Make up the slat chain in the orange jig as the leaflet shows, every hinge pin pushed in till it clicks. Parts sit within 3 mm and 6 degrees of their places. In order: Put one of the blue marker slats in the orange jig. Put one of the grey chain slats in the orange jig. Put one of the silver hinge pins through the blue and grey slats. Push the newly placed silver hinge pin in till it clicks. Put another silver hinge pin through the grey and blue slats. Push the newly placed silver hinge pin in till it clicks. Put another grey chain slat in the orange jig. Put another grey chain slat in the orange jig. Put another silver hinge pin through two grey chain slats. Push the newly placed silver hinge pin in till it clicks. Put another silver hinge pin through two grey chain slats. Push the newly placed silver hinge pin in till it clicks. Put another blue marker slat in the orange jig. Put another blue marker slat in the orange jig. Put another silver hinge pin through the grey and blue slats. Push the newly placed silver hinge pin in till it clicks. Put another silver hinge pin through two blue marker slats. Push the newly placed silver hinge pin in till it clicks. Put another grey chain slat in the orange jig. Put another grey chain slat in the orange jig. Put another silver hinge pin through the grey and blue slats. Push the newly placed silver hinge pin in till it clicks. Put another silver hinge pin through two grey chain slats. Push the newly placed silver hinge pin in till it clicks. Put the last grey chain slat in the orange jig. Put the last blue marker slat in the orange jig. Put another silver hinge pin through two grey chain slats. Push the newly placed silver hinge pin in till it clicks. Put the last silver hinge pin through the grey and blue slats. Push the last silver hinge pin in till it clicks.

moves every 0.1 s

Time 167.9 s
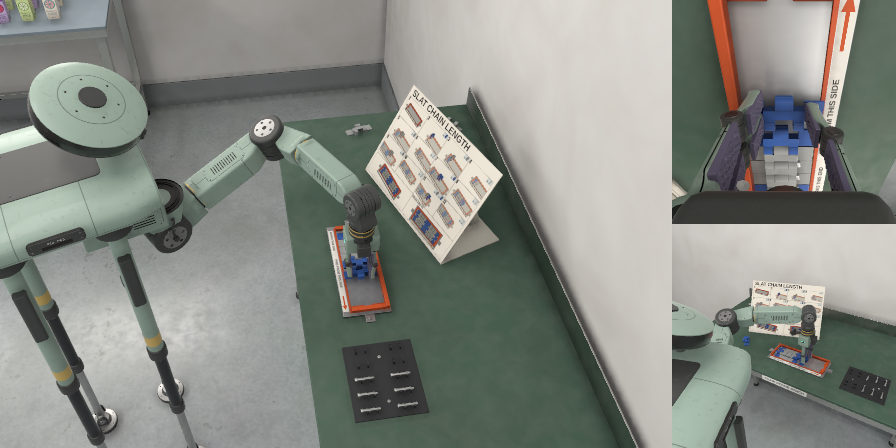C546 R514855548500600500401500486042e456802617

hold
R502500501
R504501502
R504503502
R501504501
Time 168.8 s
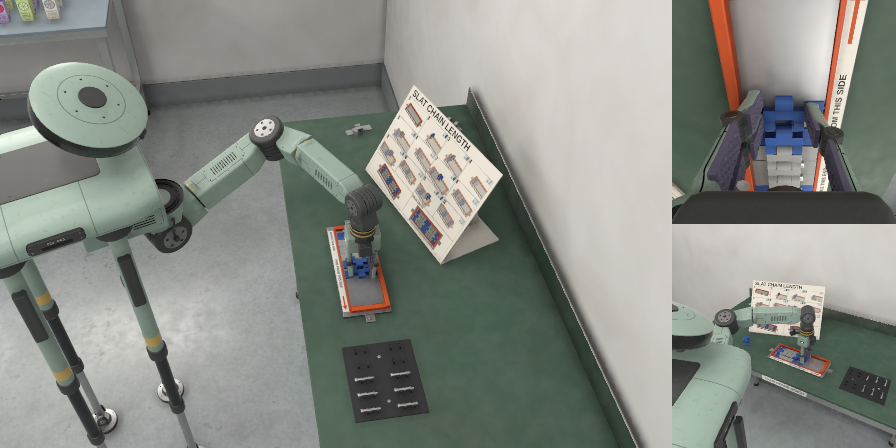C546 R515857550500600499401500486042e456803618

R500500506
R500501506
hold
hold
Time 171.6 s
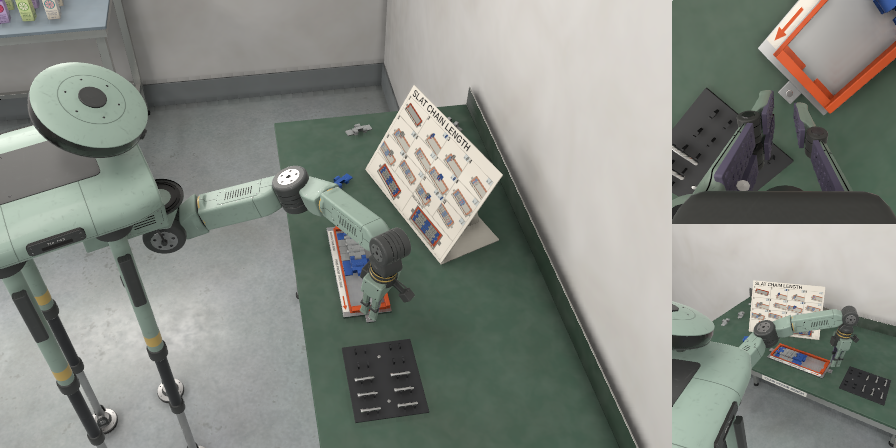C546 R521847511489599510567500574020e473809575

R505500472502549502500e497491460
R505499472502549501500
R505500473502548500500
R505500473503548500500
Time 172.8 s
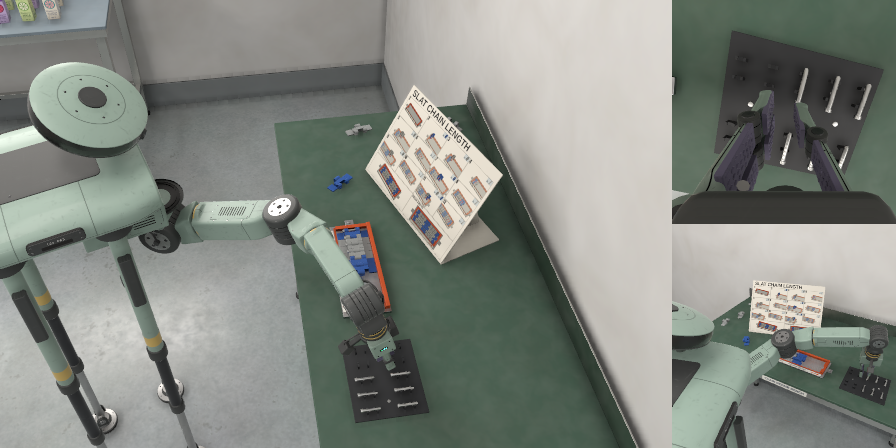C546 R527849475525596509531500405020e469807547

R503515487500524499500
R502517492500513499500
R500516496500505500500
R500511500
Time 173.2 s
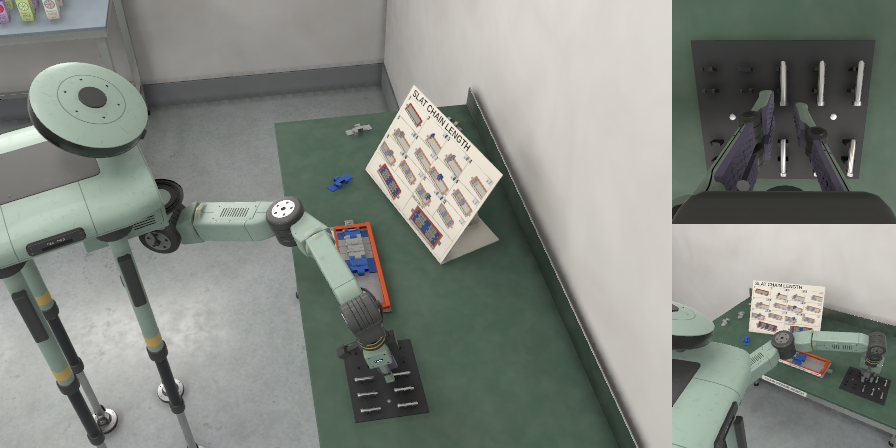C546 R528855472527596504514501401020e470811549

hold
R500501500
hold
hold
R500503500
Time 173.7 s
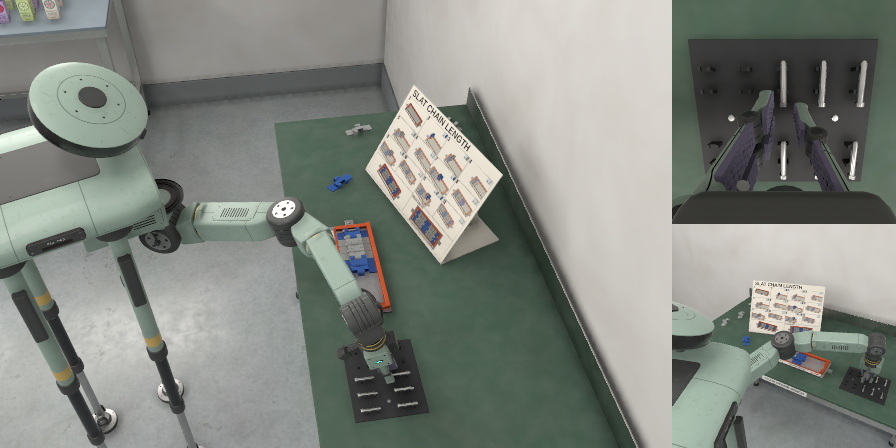C546 R528856472527596504514500401020e471811549

R500506500500500500496
hold
R500502500
hold
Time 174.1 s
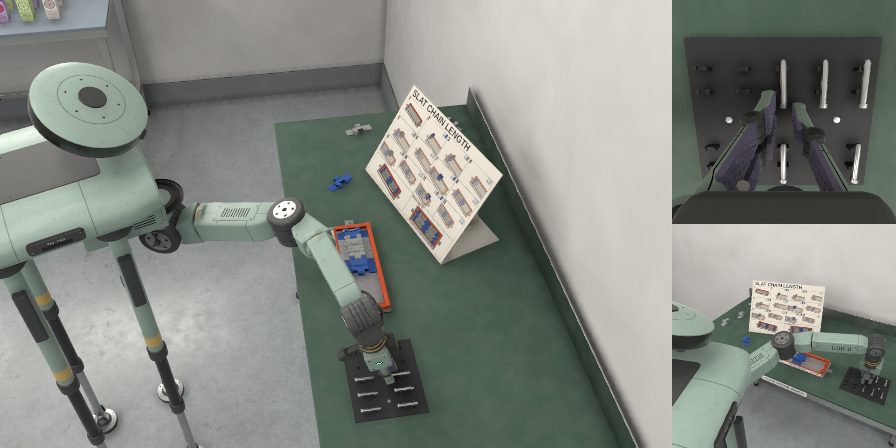C546 R528858472527596504514500401016e471812549

R500500500500500500484
hold
hold
R500500500
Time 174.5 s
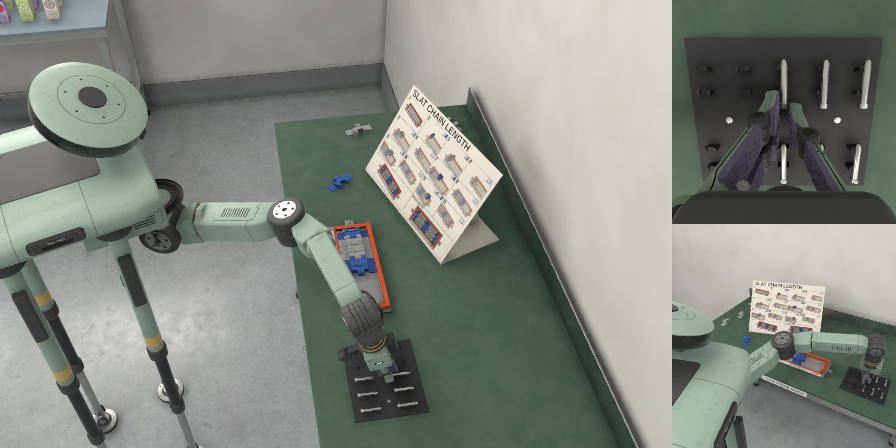C546 R528858472527596504514500401008e471812549

hold
hold
hold
hold
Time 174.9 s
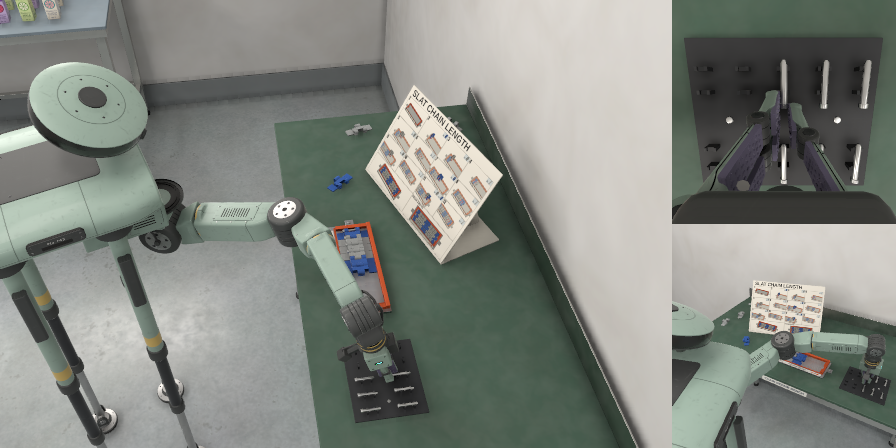C546 R528858472527596504514500401008e471812549

R500486500
R499474501
R497477506
R494492514
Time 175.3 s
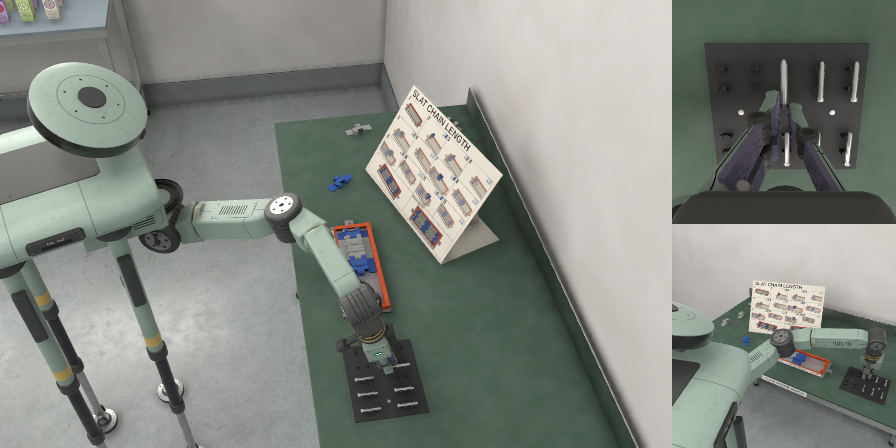C546 R527850474527596504514500401008e470808549

R489500528
R484500541
R480500550
R478500555
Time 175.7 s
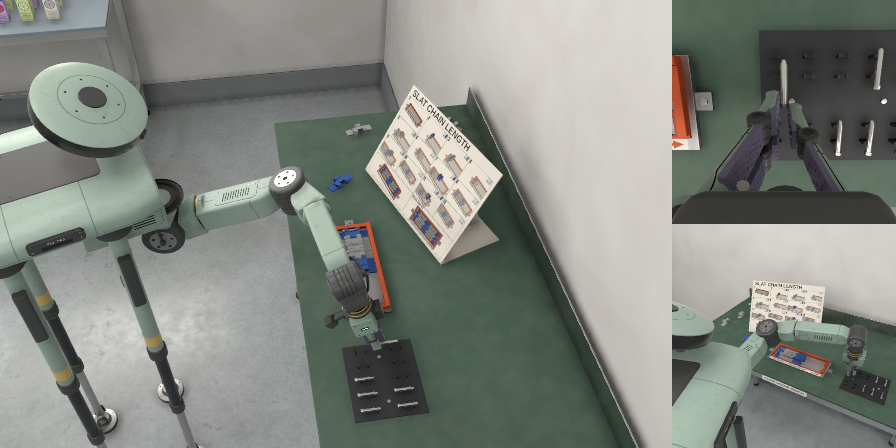C546 R521850489528596504514500401008e471806570

R477501556
R477500556
R476500558e485501560
R477500556
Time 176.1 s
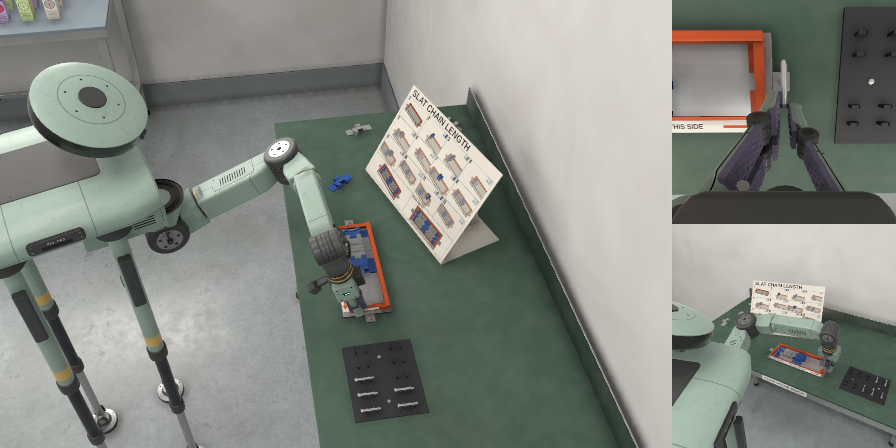C546 R511850513528596503514499401008e467804596

R477501557
R477500556
R477500556
R478500556
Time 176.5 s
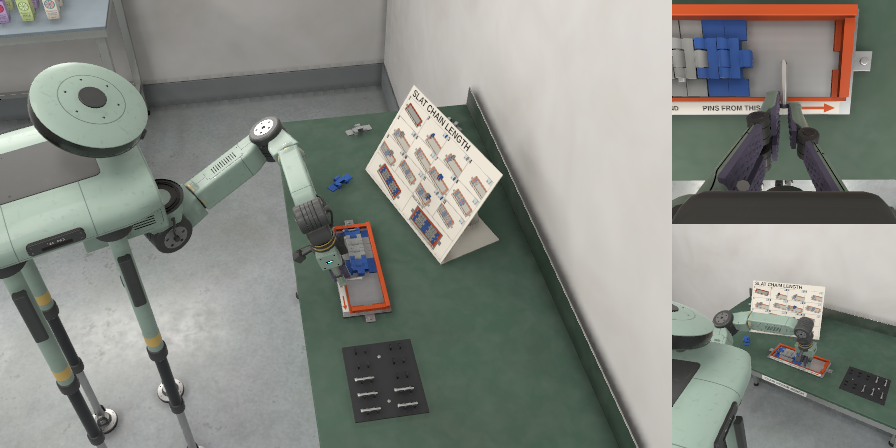C546 R500850540528596504514500401008e456805619

R479501553
R480503547
R486505535
R492506522
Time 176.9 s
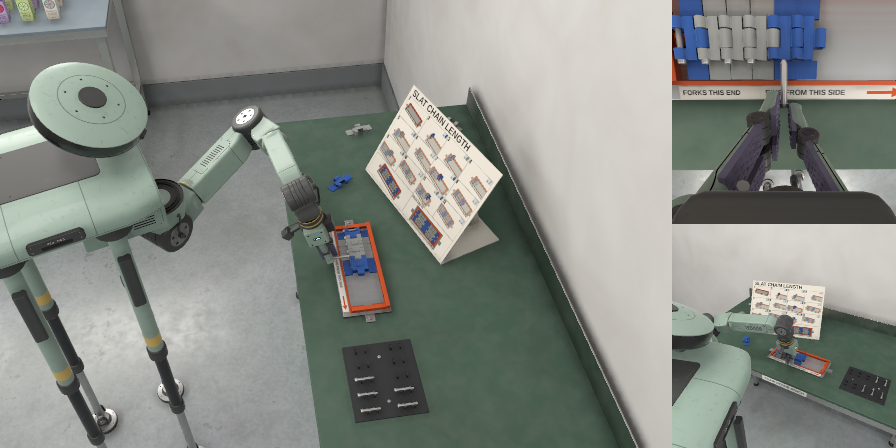C546 R493851558528596504514500401008e442809636

R496510510
R499514503e500510504
R500513500
R500510499
